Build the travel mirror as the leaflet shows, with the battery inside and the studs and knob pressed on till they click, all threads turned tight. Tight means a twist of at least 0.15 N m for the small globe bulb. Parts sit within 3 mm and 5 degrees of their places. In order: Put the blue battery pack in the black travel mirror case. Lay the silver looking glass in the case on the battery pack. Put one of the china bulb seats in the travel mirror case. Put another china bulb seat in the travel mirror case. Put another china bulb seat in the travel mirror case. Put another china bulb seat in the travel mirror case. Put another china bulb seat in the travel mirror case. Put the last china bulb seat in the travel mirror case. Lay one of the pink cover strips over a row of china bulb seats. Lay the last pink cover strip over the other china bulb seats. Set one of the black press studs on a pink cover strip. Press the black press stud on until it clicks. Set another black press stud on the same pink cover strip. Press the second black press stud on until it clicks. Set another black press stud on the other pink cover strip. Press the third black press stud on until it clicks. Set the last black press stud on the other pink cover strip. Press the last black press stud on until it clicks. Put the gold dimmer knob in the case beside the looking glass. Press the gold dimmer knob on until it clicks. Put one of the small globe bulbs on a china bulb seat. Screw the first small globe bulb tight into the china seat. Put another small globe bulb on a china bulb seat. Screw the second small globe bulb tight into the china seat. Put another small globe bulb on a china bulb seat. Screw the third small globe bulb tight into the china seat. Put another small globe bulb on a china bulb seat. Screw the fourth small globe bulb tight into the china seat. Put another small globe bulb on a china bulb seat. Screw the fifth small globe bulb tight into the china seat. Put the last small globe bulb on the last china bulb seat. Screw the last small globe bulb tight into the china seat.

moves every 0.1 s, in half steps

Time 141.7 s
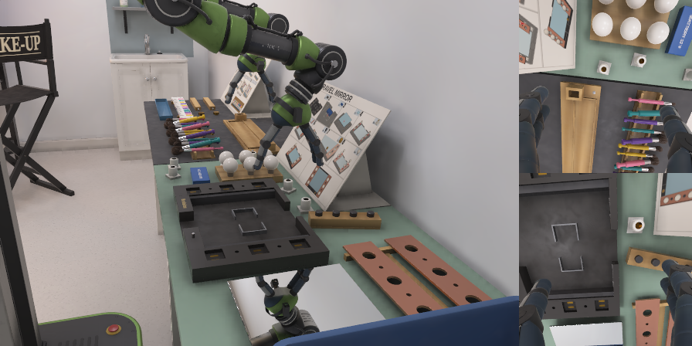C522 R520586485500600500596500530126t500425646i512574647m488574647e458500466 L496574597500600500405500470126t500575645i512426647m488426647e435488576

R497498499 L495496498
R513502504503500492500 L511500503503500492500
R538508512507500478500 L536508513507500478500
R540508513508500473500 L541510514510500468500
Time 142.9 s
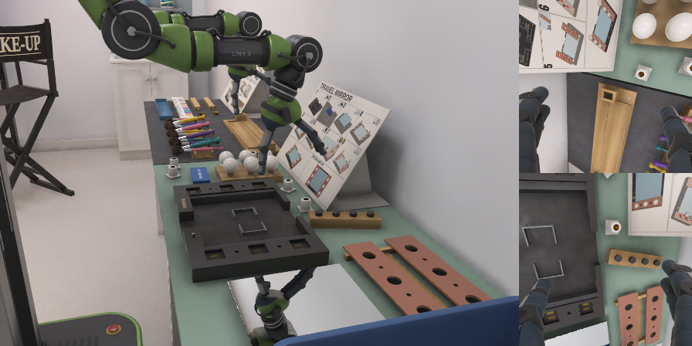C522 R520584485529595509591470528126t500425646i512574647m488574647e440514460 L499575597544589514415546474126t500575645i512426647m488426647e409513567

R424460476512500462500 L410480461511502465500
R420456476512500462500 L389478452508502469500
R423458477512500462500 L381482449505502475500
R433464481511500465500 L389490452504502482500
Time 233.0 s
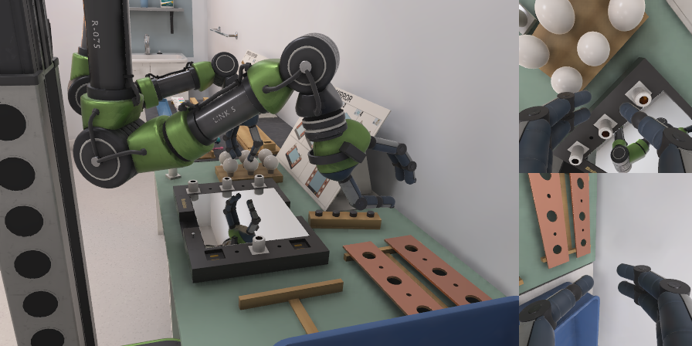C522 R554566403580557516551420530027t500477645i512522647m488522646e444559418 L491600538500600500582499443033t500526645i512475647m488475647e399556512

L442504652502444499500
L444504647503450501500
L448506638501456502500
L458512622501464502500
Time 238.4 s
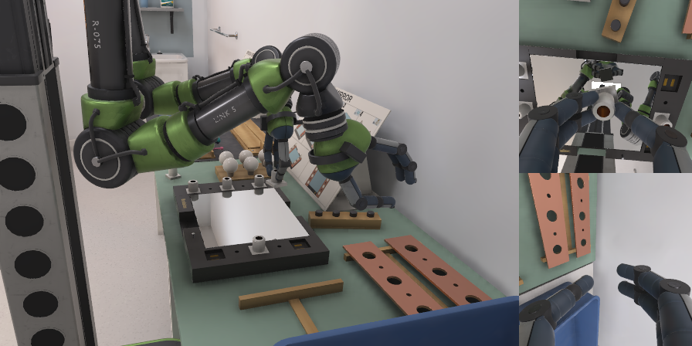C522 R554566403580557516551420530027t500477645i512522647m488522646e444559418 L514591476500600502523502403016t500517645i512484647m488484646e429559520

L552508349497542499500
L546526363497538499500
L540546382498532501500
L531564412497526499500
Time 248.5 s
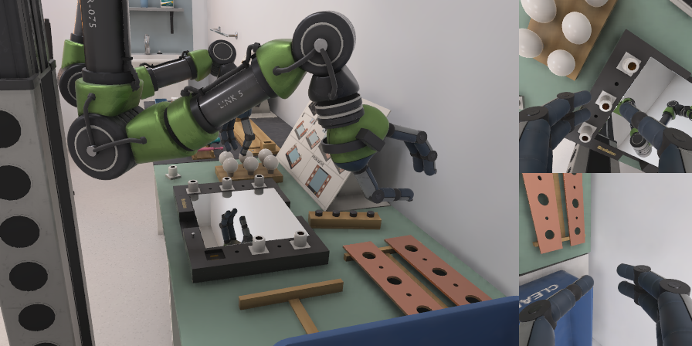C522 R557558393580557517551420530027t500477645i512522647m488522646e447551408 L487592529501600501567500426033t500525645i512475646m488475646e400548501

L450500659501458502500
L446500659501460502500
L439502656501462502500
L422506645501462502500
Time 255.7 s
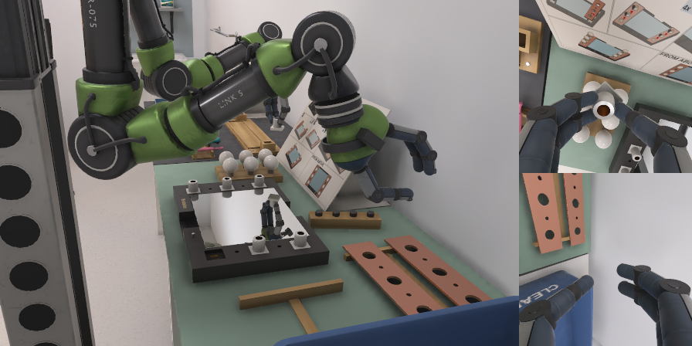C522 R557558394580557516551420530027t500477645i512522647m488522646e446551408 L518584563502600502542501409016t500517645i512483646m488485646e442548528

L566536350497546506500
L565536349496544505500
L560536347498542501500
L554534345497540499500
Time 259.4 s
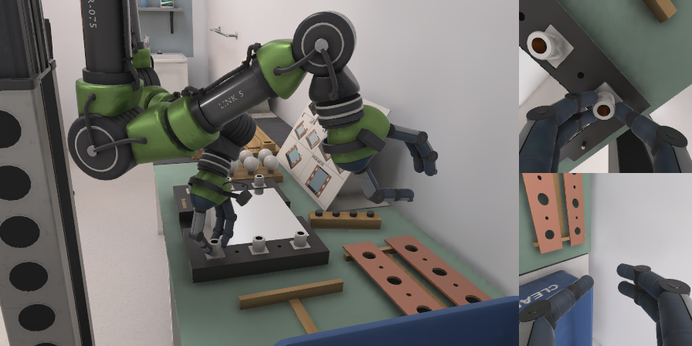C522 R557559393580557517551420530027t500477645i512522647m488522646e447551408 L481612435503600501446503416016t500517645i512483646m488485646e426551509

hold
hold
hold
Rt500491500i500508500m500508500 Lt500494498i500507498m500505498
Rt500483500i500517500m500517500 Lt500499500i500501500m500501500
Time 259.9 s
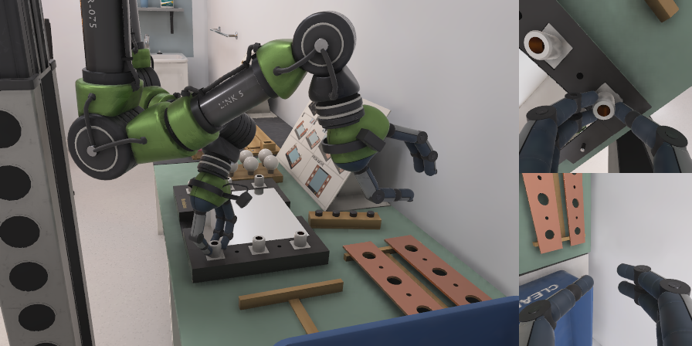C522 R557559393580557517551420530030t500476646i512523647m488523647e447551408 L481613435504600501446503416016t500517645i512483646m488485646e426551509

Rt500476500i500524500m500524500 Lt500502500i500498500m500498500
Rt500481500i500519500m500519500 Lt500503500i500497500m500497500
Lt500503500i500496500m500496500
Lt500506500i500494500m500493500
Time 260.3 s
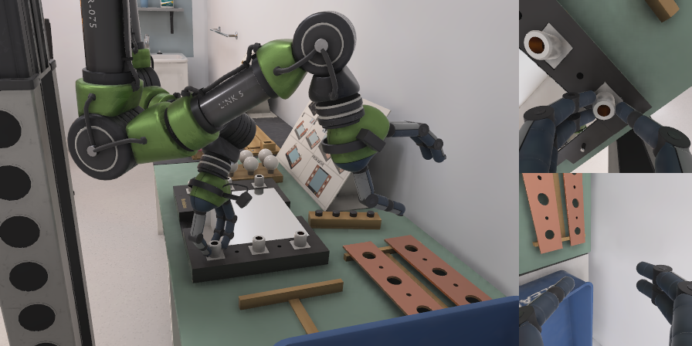C522 R557559393580557517551420530076t500453646i512545647m488546647e447551408 L481613435503600501446503416022t500520645i512480647m488482646e426551509

hold
Li500497500
hold
hold
R501510511506512499500 L498494501
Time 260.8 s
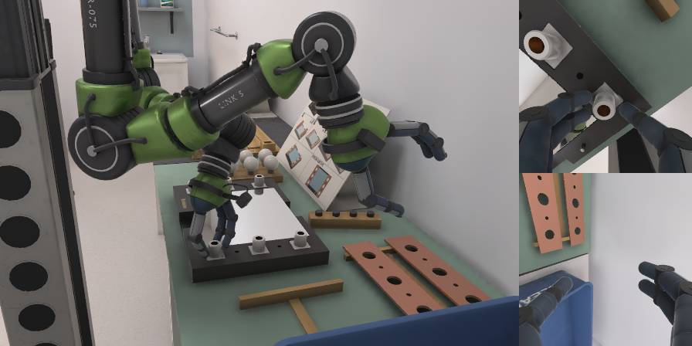C522 R557559393580557517551420530078t500451646i512547647m488547647e447551408 L481613435504600501446503416032t500525645i512476647m488476646e426551509

R507532526517534498500 L496484502
R511552542529556496500 L494476505
R513562550537574494500 L488470511
R513560550542584494500 L482470518
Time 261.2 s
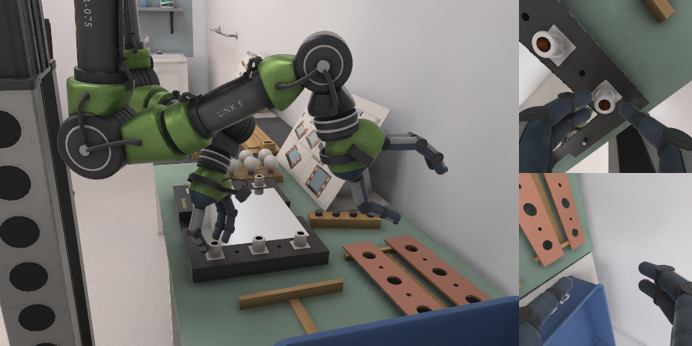C522 R559566398584554502554416504078t500451646i512547647m488547647e442551408 L480610436504600501446503416032t500525645i512476647m488476646e426552510

R512558548546588494500 L476470524
R512554544548588493500 L471470531
R511550539548586493500 L467470536
R511546537549586495500 L462472540
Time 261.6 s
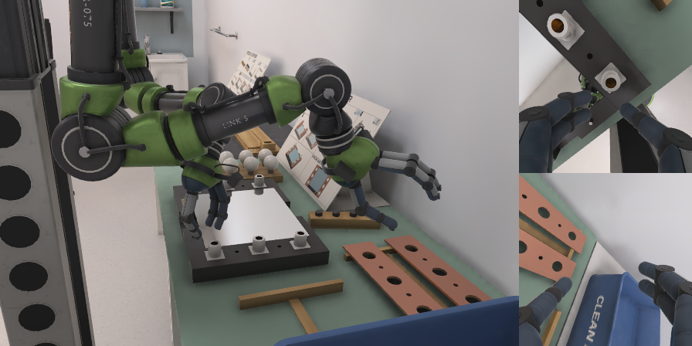C522 R562575405579555473541420456078t500451646i512547647m488547647e441551405 L476604441504600501446503416033t500525645i512476647m488476646e421552514

R510542533552586495500 L458474545
R510542531553584497500 L456474546
R511540530555584498500 L456476546
R510538528555584501500 L458478545
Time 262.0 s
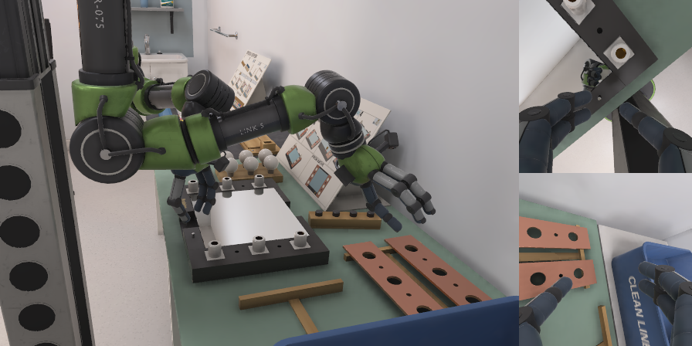C522 R564583410562565455507438422078t500451646i512547647m488547647e447551405 L469600448504600501446503416033t500525645i512476647m488476646e414551521

R511536526555584501500 L460482544
R510536524556582503500 L462484540
R510538524558582503500 L463486537
R512536523558582503500 L466488534
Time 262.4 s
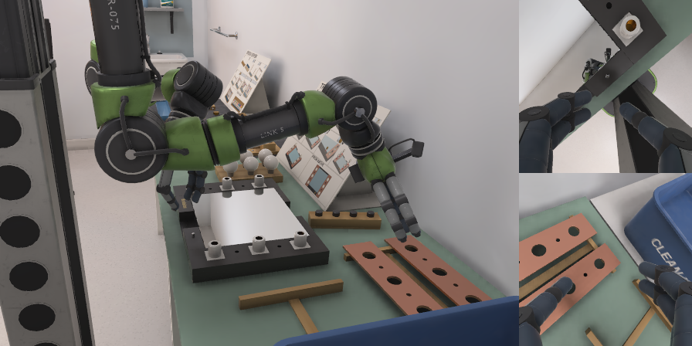C522 R565590415538581454466466412078t500451646i512547647m488547647e455552407 L463597455504600501446503416033t500525645i512476647m488476646e407549527

R511538521557582506500 L468490530
R511538521557582506500 L472492528
R511542521558580508500 L475492526
R510546519557580511500 L476492524
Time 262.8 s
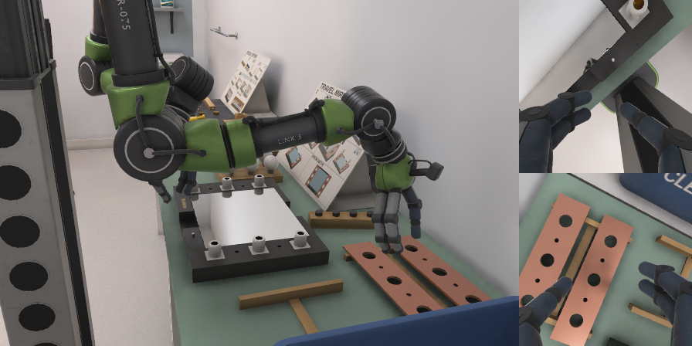C522 R567597419515595472427491432078t500451646i512547647m488547647e461551408 L458596460504600501446503416033t500525645i512476647m488476646e402547532

R510552519557580513500 L479494520
R509554518548568513500 L482494516
R506552515532546510500 L485496515
R503540510518524504500 L488496511
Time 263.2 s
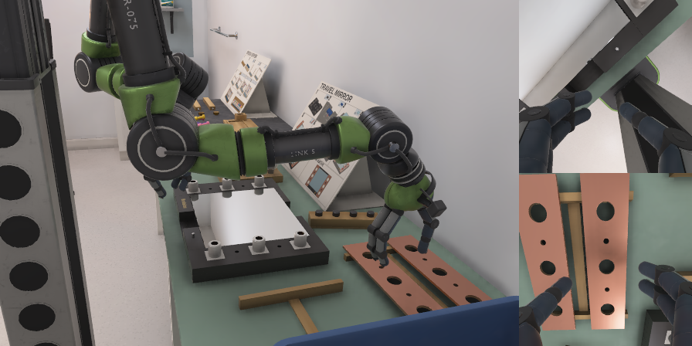C522 R569607422501600497406500465078t500451646i512547647m488547647e466551408 L455595464504600501446503416033t500525645i512476647m488476646e398546535

hold
hold
hold
hold
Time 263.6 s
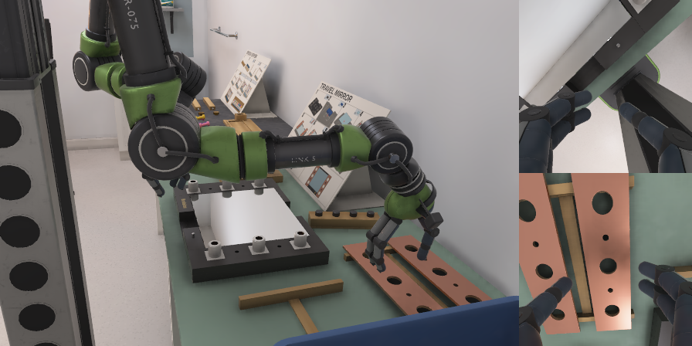C522 R569610423500600500405500469078t500451646i512547647m488547647e466551408 L454594464504600501446503416033t500525645i512476647m488476646e397545535

hold
R496516500
R493534499
R490548498
R493550499
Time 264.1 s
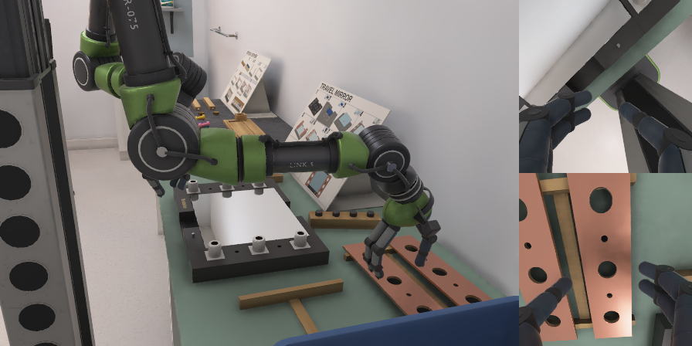C522 R568614423500600500405500469078t500451646i512547647m488547647e466551408 L454594464504600501446503416033t500525645i512476647m488476646e397545535

R495544498500500500500
R496534500
R497520499
hold
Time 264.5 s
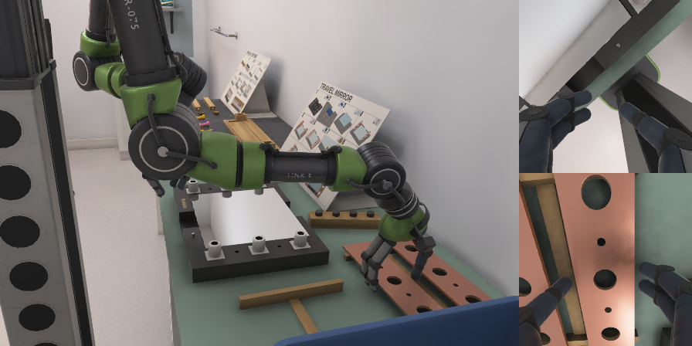C522 R568621423500600500405500469078t500451646i512547647m488547647e466551408 L454594464504600501446503416033t500525645i512476647m488476646e397545535

hold
hold
Rt500504500i500496500m500496500
Ri500495500m500495500
Rt500505500
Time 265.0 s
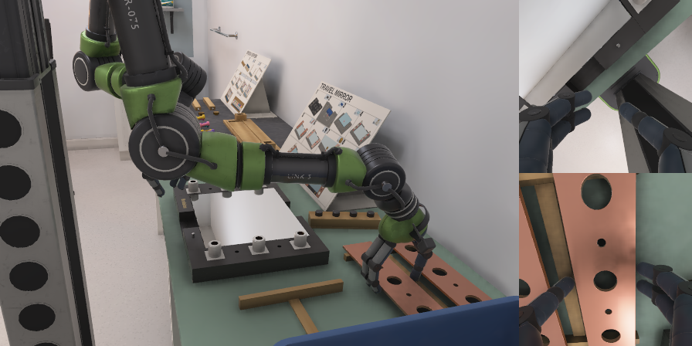C522 R568621423500600500405500469072t500454646i512544647m488544647e467551408 L454594464504600501446503416033t500525645i512476647m488476646e397545535

Rt500505500i500495500m500495500
Rt500505500i500495500m500495500
Rt500505500i500495500m500495500
Ri500497500m500497500
Rt500513498i500491499m500491499
Rt500521496i500484498m500484498
Rt500523495i500482497m500482497
R496494500500498500500t500523495i500480497m500480497
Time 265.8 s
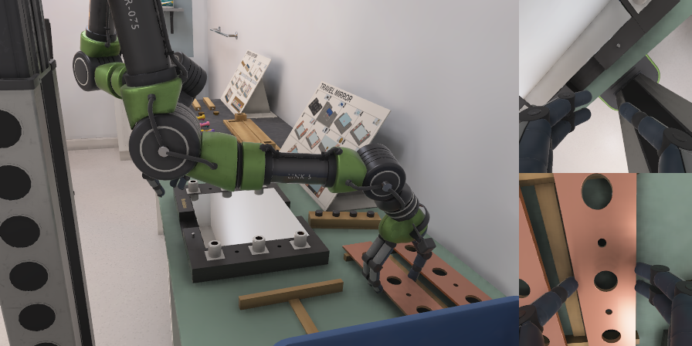C522 R568621423500600500405500469064t500459645i512541647m488541647e467551408 L454594464504600501446503416033t500525645i512476647m488476646e397545535

R492470502500494500500
R482442505500486500500
R463410511500466500500
R437396517500446500500
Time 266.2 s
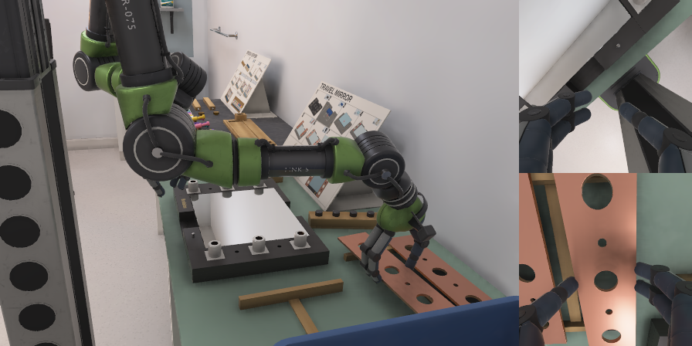C522 R565614424500600500408500461064t500460645i512541647m488541647e463551408 L454594464503600501446503416033t500525645i512476647m488476646e397545535

R404406528500424500500
R378430534501410502500
R362462538501402502500
R359482540503400501500
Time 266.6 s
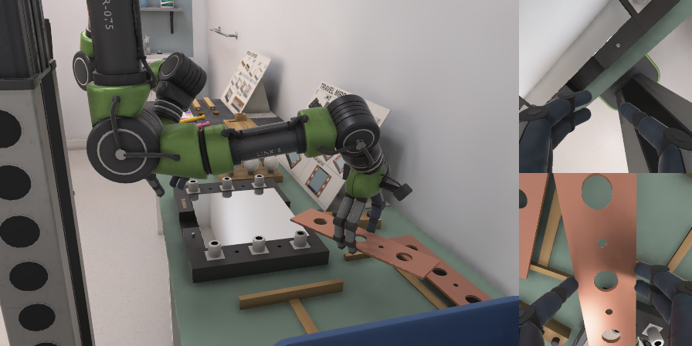C522 R547601429500600499436499423064t500460645i512541647m488541647e450552406 L454594464504600501446503416033t500525645i512476647m488476646e397545535

R355494542503398501500
R355496542501398502500
R356500539501406502500
R362504538501416502500
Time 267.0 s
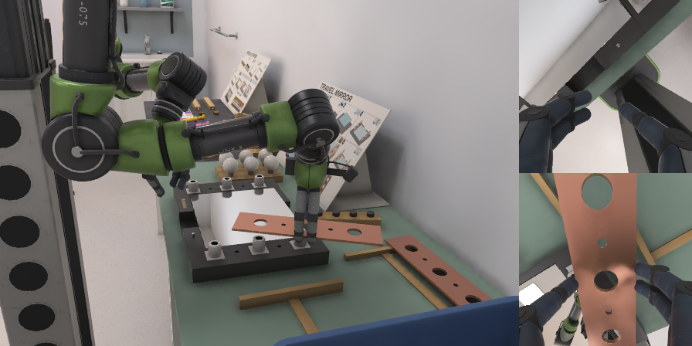C522 R523600436501600499489499401064t500460645i512541647m488541647e436550403 L454594464504600501446503416033t500525645i512476647m488476646e397545535

R377514533502432504500
R399524528502446504500
R431534518501466502500
R460540510501482502500
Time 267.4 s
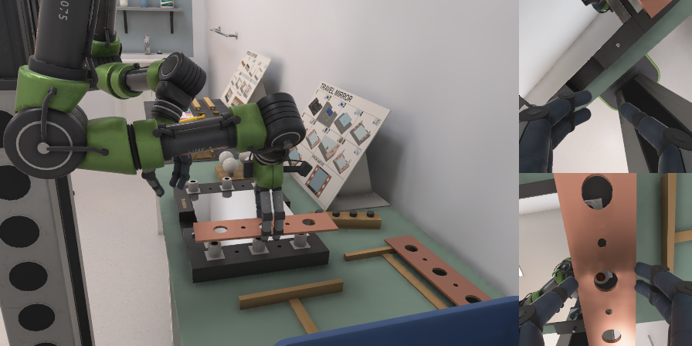C522 R505604441501600500524500403064t500460645i512541647m488541647e427547398 L454594464504600501446503416033t500525645i512476647m488476646e397545535

R482530505
hold
hold
hold
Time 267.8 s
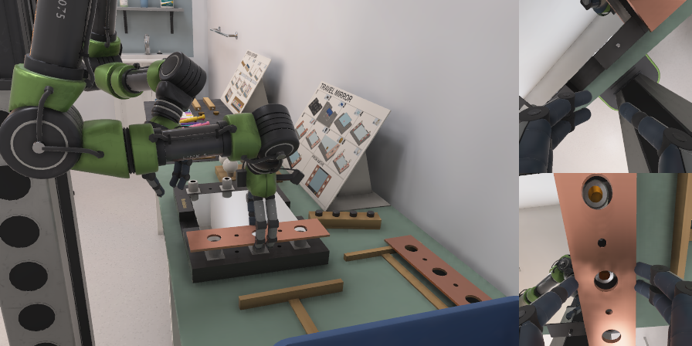C522 R503608441500600500527500404064t500460645i512541647m488541647e426547397 L454594464504600501446503416033t500525645i512476647m488476646e397545535

hold
hold
R499500503499498498500
R500504504
R500508504
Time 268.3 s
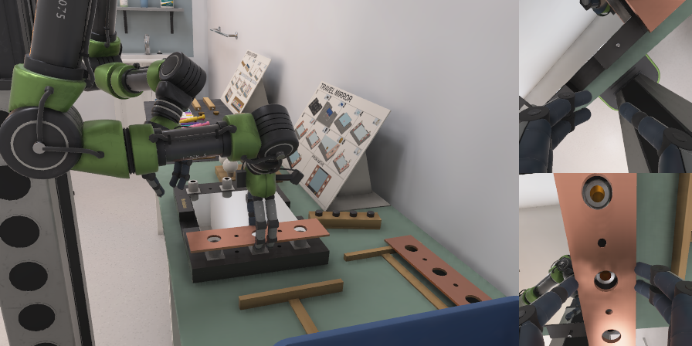C522 R503608441500600500527500404064t500460645i512541647m488541647e426547397 L454594464504600501446503416033t500525645i512476647m488476646e397545535

R501510502499500498500
R500510500
R499510498
R497510499
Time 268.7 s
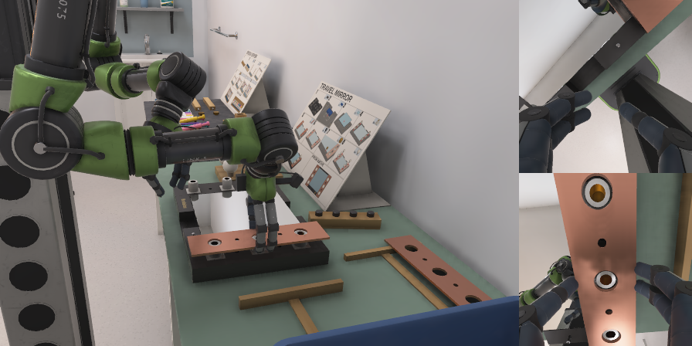C522 R503610442501600499527499404064t500460645i512541647m488541647e426547397 L454594464504600501446503416033t500525645i512476647m488476646e397545535

R498512501
R498512501
R500512500
R500510500
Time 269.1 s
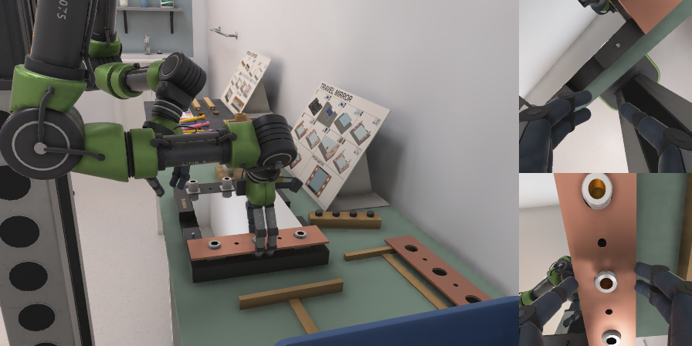C522 R503613442501600499527499404064t500460645i512541647m488541647e426547397 L454594464504600501446503416033t500525645i512476647m488476646e397545535

R500510500
R500510500
R497508499
hold
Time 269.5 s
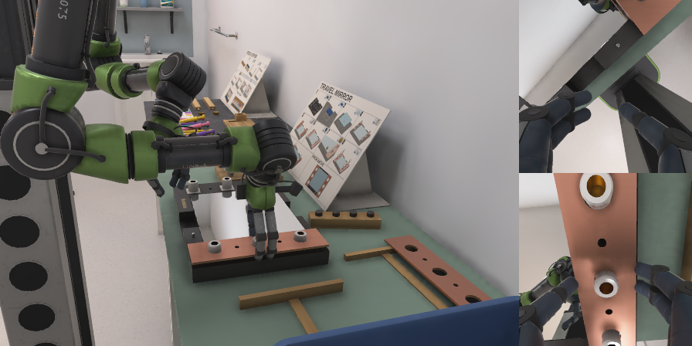C522 R503615442501600499527499404064t500460645i512541647m488541647e427547397 L454594464504600501446503416033t500525645i512476647m488476646e397545535

hold
R500500500
R500500500
hold
Rt500517498i500485498m500485498
Rt500506500i500495500m500495500
Rt500499500i500501500m500501500
Rt500498500i500502500m500502500
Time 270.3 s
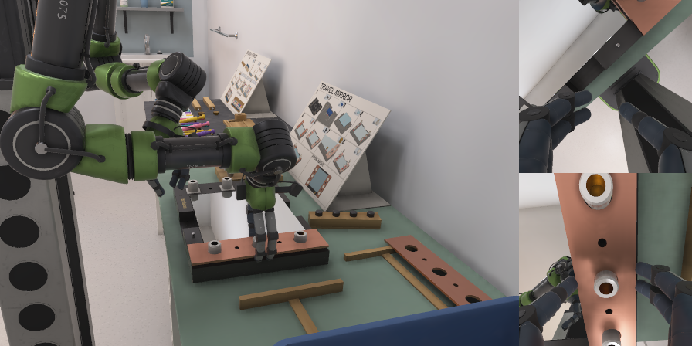C522 R503615442501600500527499404067t500458645i512543647m488542647e427547397 L454594464504600501446503416033t500525645i512476647m488476646e397545535

Rt500497500i500503500m500503500
Rt500496500i500504500m500504500
Rt500494500
Rt500494500
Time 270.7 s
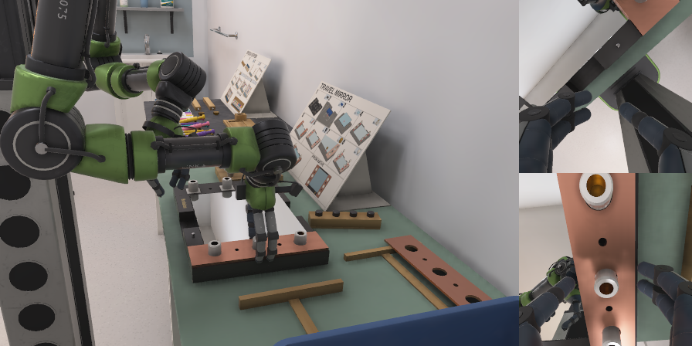C522 R503615442501600499527499404075t500454645i512546647m488546647e427547397 L454594464504600501446503416033t500525645i512476647m488476646e397545535

Rt500495501
hold
Rt500498500
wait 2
Rt500501500
hold
Rt500502500
Rt500502500
Rt500502500
Rt500502500
R500494500t500501501i500501500m500501500 L493498499
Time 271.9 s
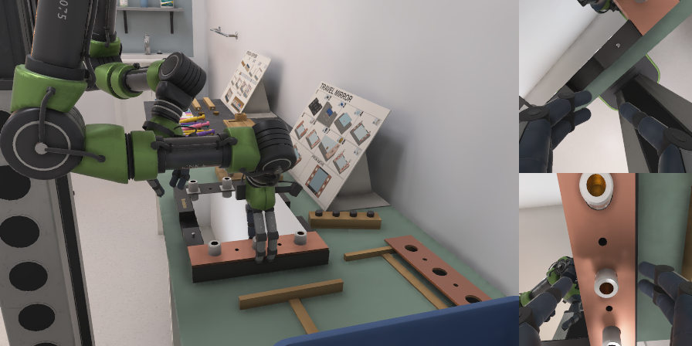C522 R503615442501600499527499404077t500452645i512546647m488546647e427547397 L454594464504600501446503416033t500525645i512476647m488476646e397545535

R500484500 L482496496
R508472498500502500500 L471492492
R527464495500508500500t500499500 L462488488
R557460493500520500500 L455486487
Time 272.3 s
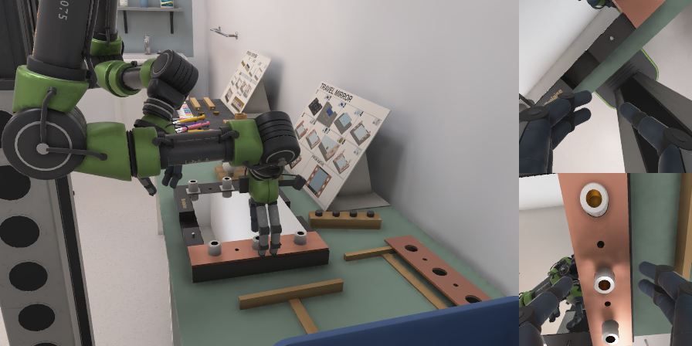C522 R506610441501600499525499403078t500452646i512547647m488547647e427547398 L449593463504600502446503416033t500525645i512476647m488476646e398544538

R592462490500536500500 L448486487
R621466486500552500500 L442486485
R643470484500566500500 L439488482
R655474482500578500500 L438488481
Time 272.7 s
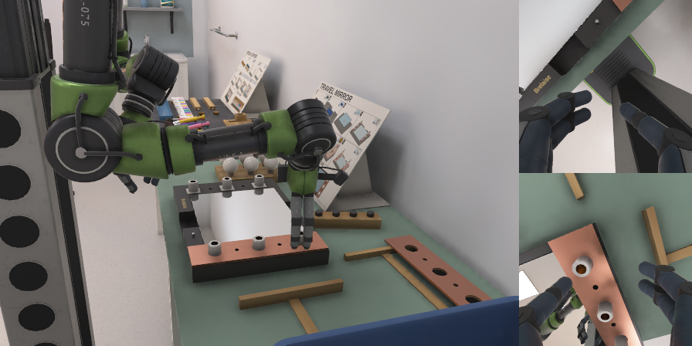C522 R526605439500600499494499400079t500451646i512547647m488547647e438550403 L440591460504600502446504416033t500525645i512476647m488476646e401543546

R659478480500584500500 L438492481
R659482480501590497500 L442494483
R659488480501592497500 L444496484
R660494482501592497500 L450496486
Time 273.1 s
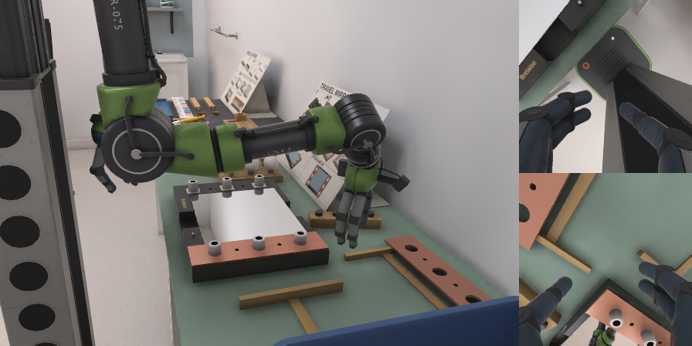C522 R553602436499600500444499417079t500451646i512547647m488547647e457552407 L430590457504600502446504416033t500525645i512476647m488476646e408542552

R660502482499588498500 L455496487
R654508483499580498500 L460498489
R643512484498570496500 L463500490
R625516484500558496500 L469500492
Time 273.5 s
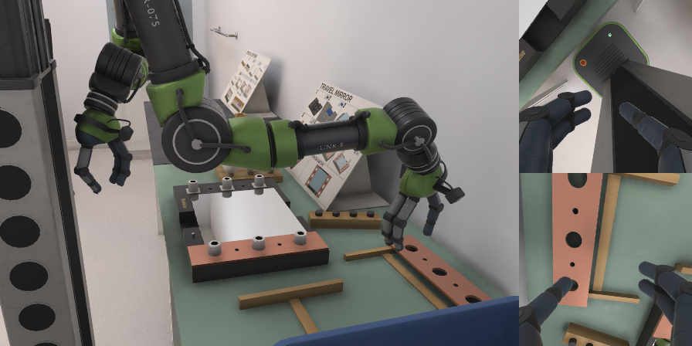C522 R577603433499600500415499447079t500451646i512547647m488547647e477548410 L424589456504600501446503416033t500525645i512476647m488476646e415542554

R604518488500546496500 L473500492
R580524490501532497500 L479500495
R555530494499518498500
R532528497
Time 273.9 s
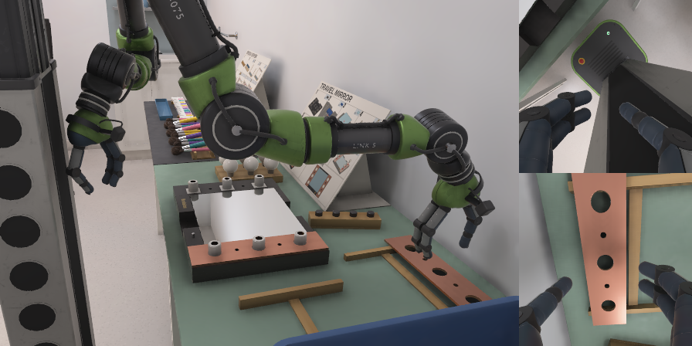C522 R593608431499600500406500467079t500451646i512547647m488547647e491544412 L421590455504600501446503416033t500525645i512476647m488476646e418542554

hold
R504506500499502498500
hold
hold
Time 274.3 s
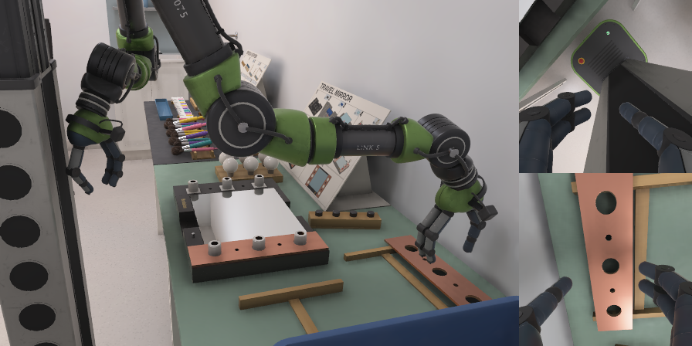C522 R595610431500600500405500468079t500451646i512547647m488547647e493543413 L421590455504600501446503416033t500525645i512476647m488476646e418542554

hold
R490514498
R483530498
R483546498
R490548498
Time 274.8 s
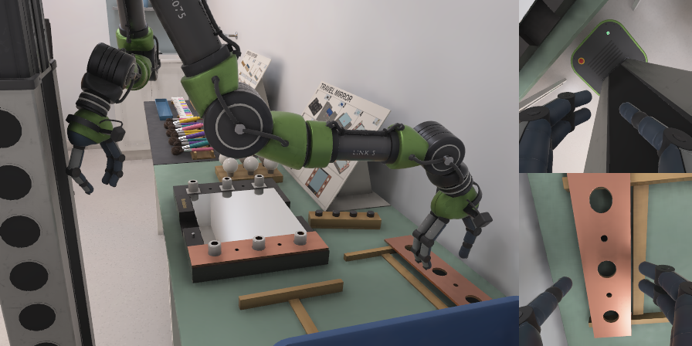C522 R593614431500600500405500468079t500451646i512547647m488547647e492543412 L421590455504600501446503416033t500525645i512476647m488476646e418542554

R495544498
R497534499
R497520499
hold
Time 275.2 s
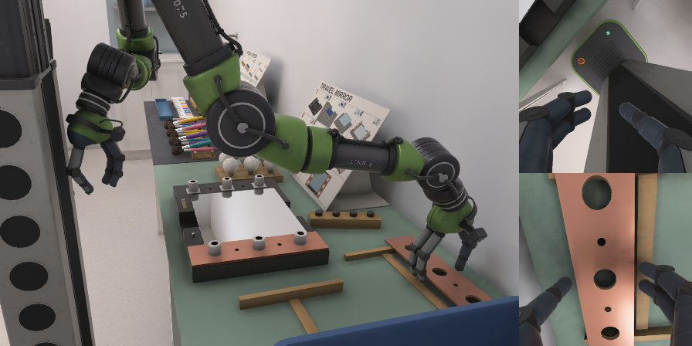C522 R593621431500600500405500468079t500451646i512547647m488547647e493543413 L421590455504600501446503416033t500525645i512476647m488476646e418542554

R497502499
hold
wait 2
Rt500504500i500495500m500495500
hold
